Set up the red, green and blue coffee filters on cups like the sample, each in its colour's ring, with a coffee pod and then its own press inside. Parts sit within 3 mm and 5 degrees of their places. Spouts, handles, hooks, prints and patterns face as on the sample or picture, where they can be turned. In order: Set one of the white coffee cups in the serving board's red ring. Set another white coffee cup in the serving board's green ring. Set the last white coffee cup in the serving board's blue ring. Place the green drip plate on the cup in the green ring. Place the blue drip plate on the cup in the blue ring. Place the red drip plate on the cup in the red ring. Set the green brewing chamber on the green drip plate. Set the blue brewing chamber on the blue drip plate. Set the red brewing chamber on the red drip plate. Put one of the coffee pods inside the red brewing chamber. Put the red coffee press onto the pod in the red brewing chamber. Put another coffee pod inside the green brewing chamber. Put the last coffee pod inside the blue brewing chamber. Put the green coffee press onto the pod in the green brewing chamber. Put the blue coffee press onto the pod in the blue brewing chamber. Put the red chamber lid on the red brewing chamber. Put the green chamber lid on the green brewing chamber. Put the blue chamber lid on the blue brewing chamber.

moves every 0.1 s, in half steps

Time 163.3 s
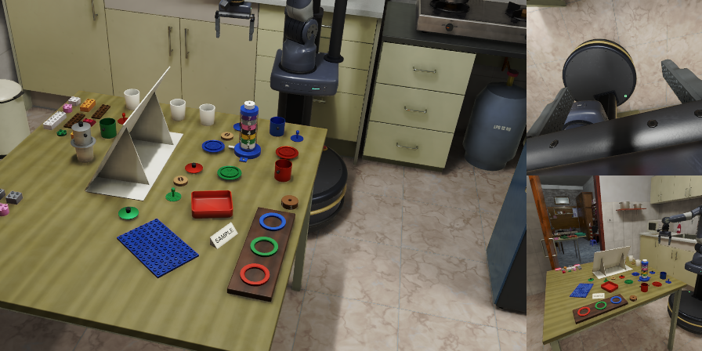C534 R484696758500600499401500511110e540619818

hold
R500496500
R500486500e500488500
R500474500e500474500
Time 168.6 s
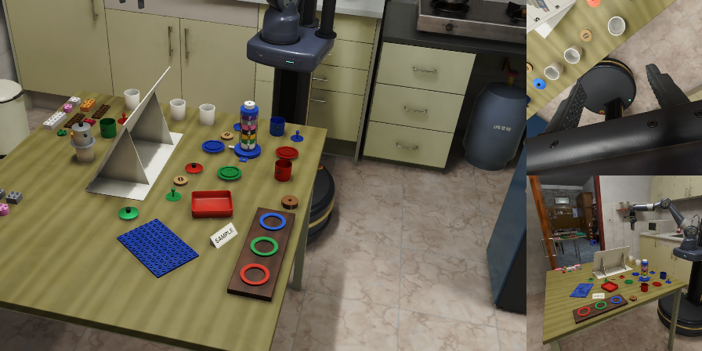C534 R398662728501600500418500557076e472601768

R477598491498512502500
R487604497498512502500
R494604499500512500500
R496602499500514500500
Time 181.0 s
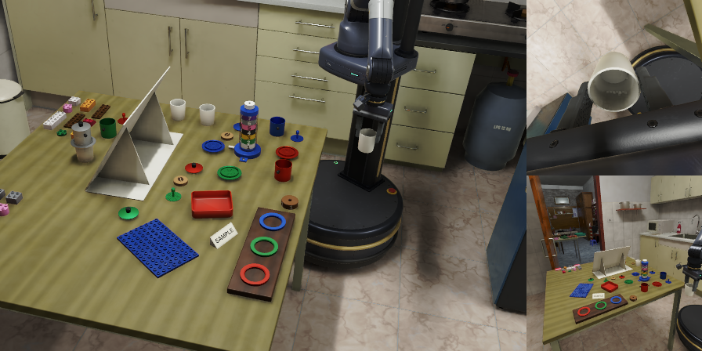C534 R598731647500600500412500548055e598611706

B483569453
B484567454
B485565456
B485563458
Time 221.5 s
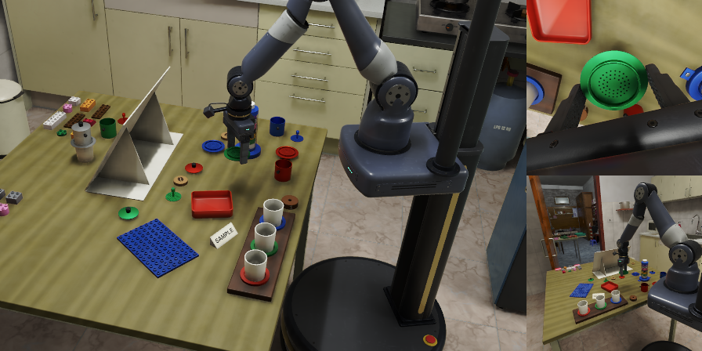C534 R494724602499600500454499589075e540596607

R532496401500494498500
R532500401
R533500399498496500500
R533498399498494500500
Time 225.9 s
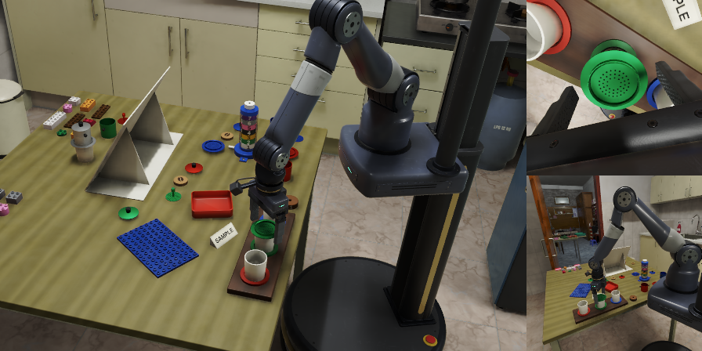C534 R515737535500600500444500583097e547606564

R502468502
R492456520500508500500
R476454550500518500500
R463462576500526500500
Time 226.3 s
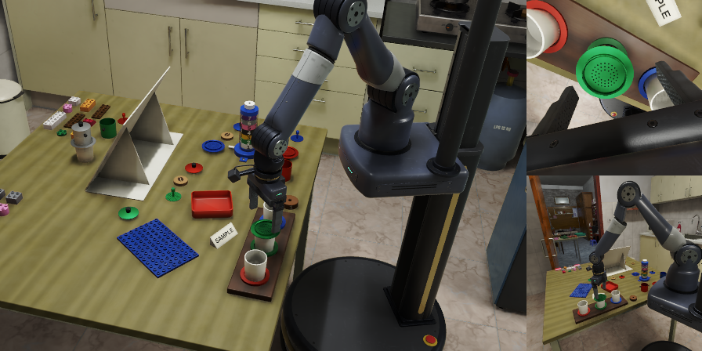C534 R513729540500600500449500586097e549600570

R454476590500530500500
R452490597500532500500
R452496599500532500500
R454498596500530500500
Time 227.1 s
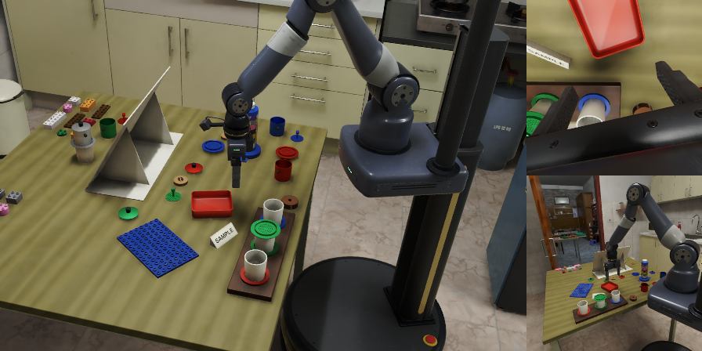C534 R493725579500600499492501600097e539598595

R461500603500532500500
R465498602500532500500
R469498603502532500500
R471500603502530502500
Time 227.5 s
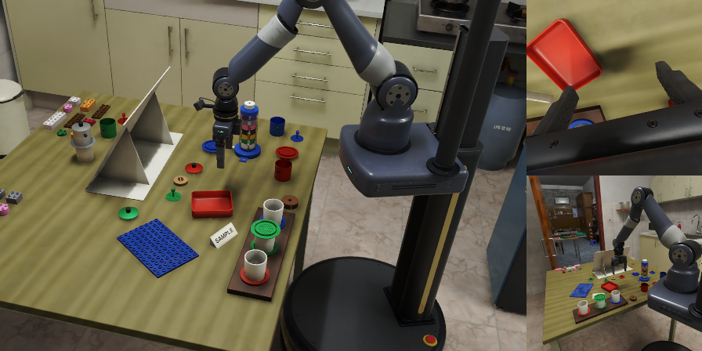C534 R483725605500600499519501598097e535600607

R474500604500530502500
R476498608500532500500
R478498605502532500500
R480502605502532500500
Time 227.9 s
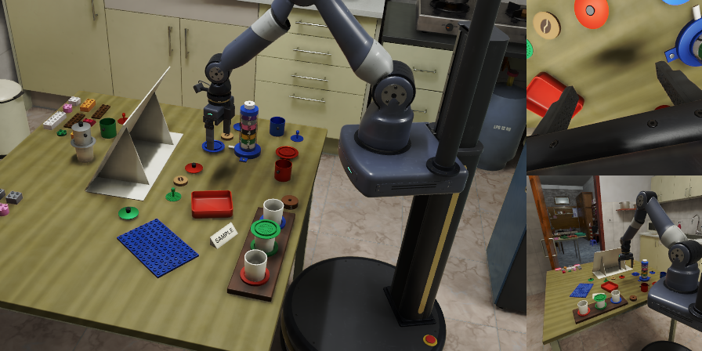C534 R478725628500600499542501591097e533604620

R482508606500530502500
R482516606500530502500
R483528600500532500500
R486544587502532500500
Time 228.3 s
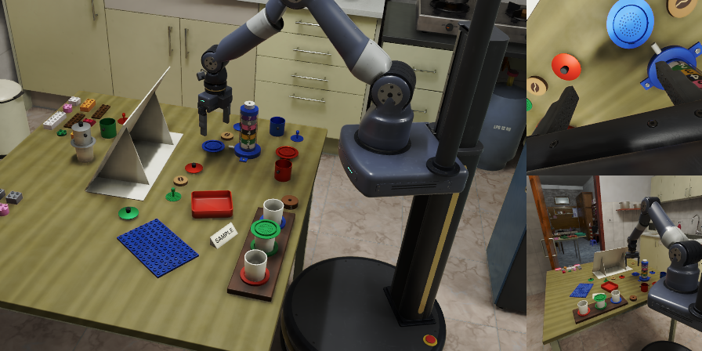C534 R473729651500600499562501578097e529611633

R489564572502530500500
R493570551500526502500
R495560526500520502500
R499536506502512500500
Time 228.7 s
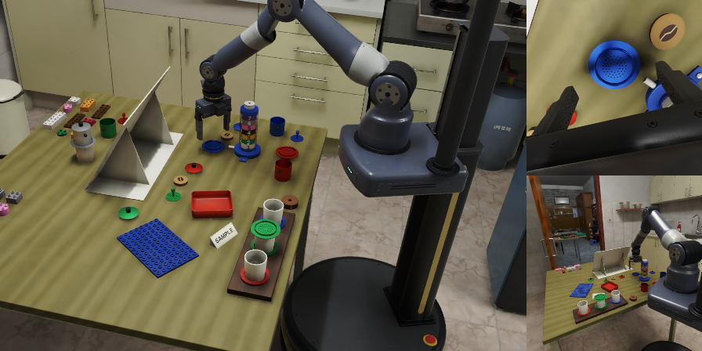C534 R471743663500600499576501564097e524623641

R502514500
R502500500500500502500
R502498500
hold
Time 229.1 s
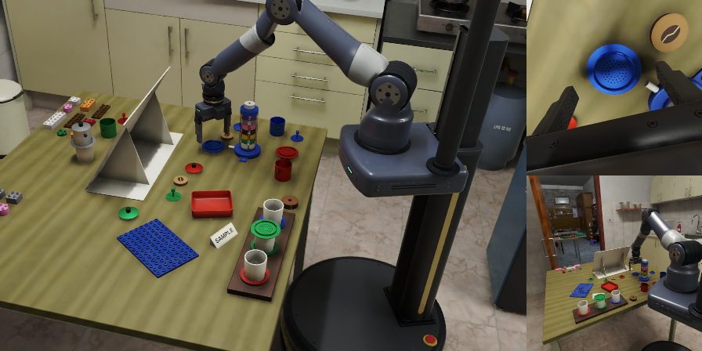C534 R471745663499600500578501563097e524624641

hold
hold
R503498495
hold
hold
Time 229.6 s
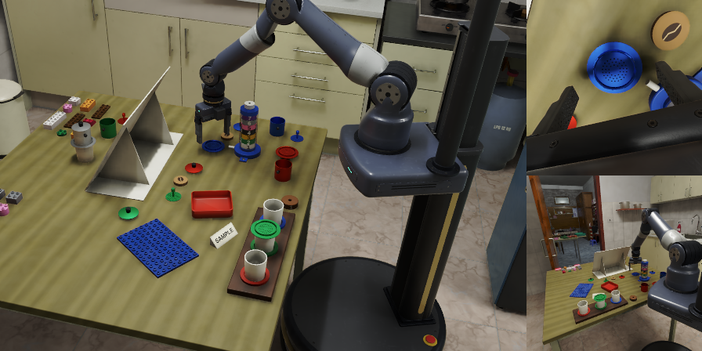C534 R471745662499600500578501563097e524624641

hold
R502512500
R502524500
R502534500
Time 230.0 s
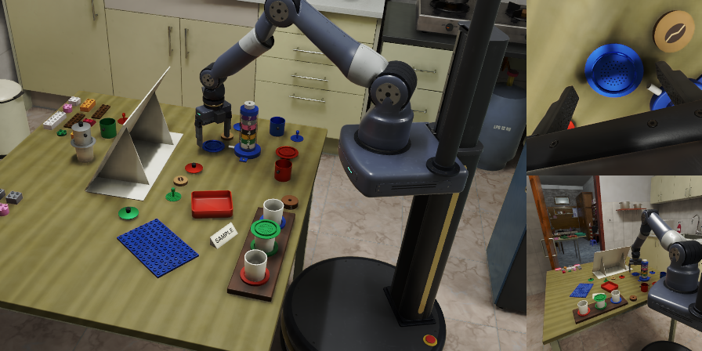C534 R471749662500600500578501563097e523626641

R500534500
R502528500
R502518500
R502510500
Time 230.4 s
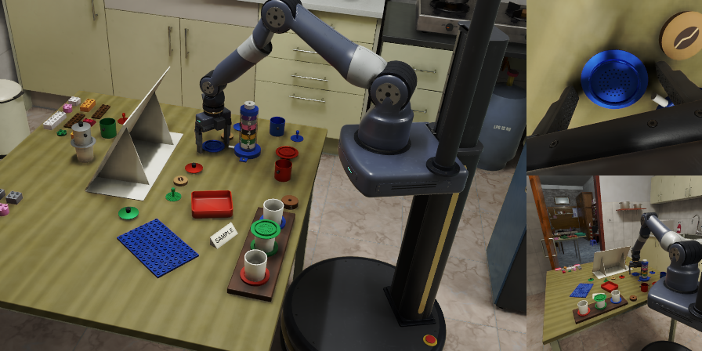C534 R471755662500600500578501563097e521631642

hold
hold
R502498500500500500476
hold
hold
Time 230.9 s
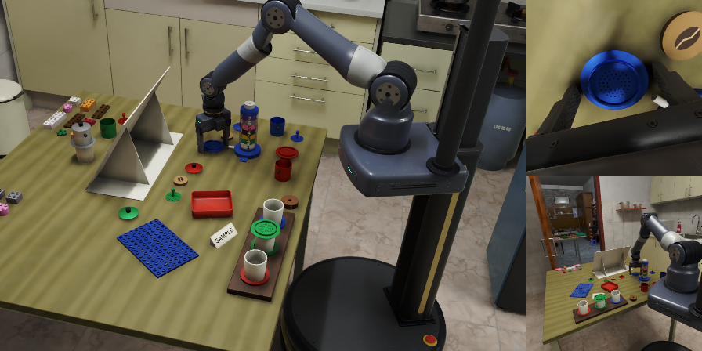C534 R471755662500600500578500563086e521631642

hold
hold
hold
R502494500500500500497
R502478500
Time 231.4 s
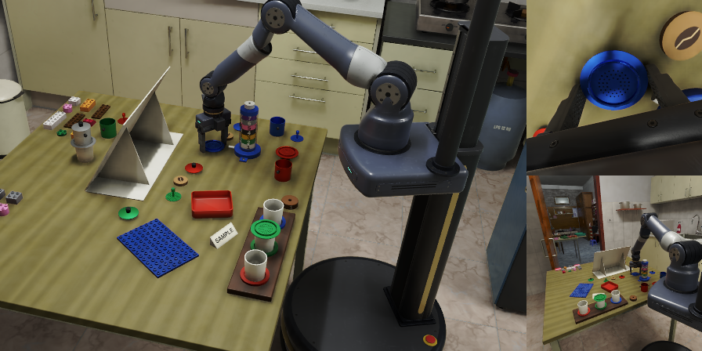C534 R471754662500600500578500563075e521631642

R502456500
R503430493
R502408483
R504406462
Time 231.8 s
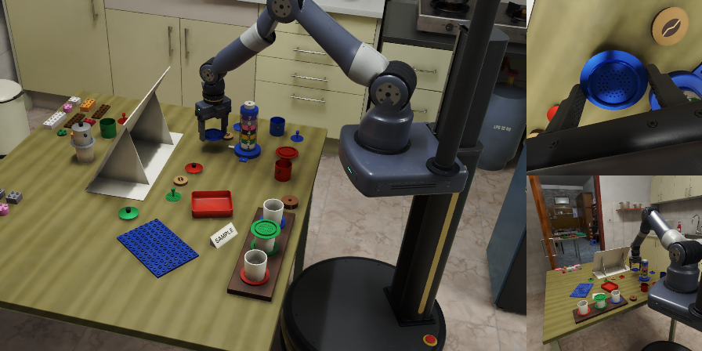C534 R471740661500600500578501563075e525620639

R506416441
R507434419
R508454406
R509472400
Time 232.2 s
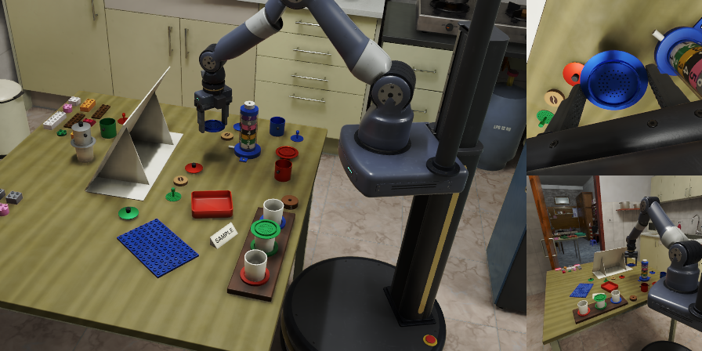C534 R473726644500600500578500563075e530608628

R508486396
R512494395
R518498396
R525498398
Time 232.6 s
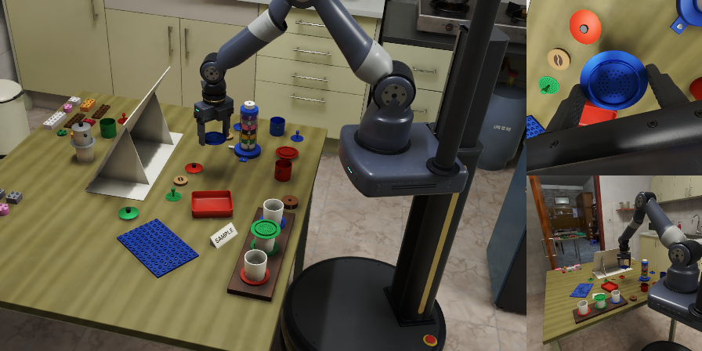C534 R475724621500600500578500563075e532604616

R533500401
R542498403
R549498405
R556498412
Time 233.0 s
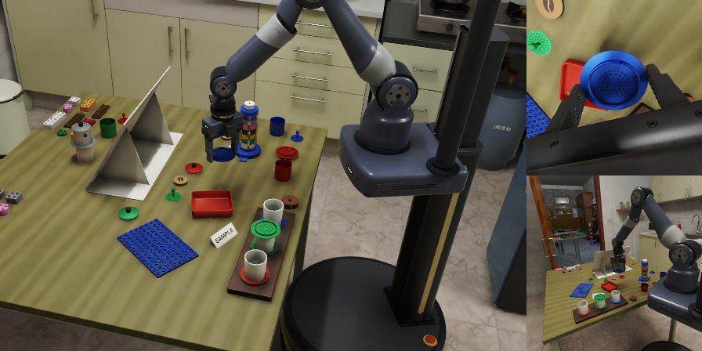C534 R482724601500600500578500563075e536600604

R566498416
R571498421
R574500426
R578502428
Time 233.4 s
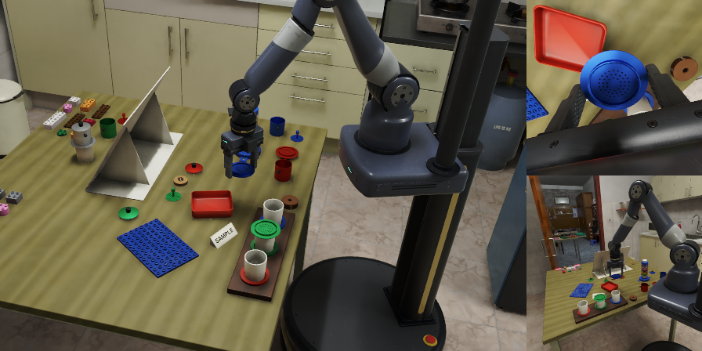C534 R499724581500600500578500563075e543595594

R579504430
R579506430
R574512437
R555518453
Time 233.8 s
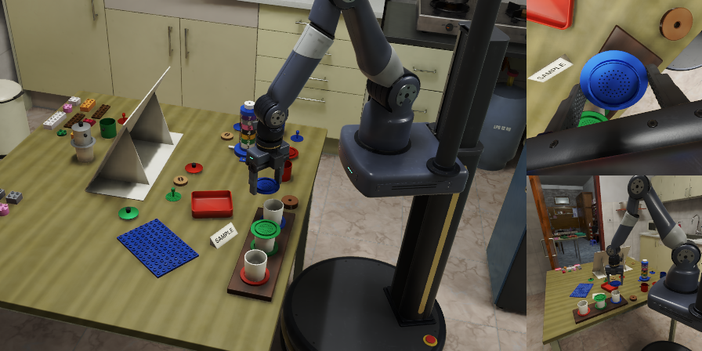C534 R516726565499600500578501563075e550593584

R535522472
R514514489
hold
hold
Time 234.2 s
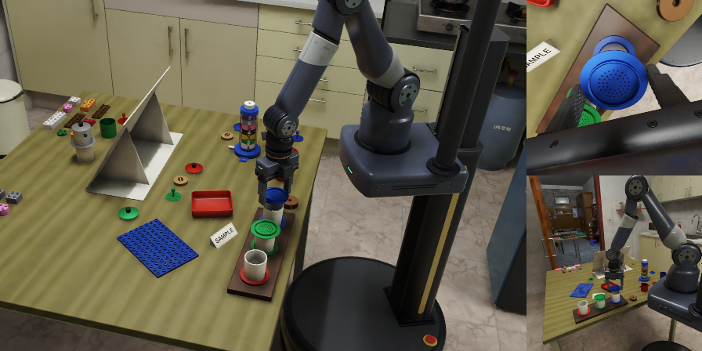C534 R520729561500600500578500563075e550594580

R500498502
hold
hold
R501500504
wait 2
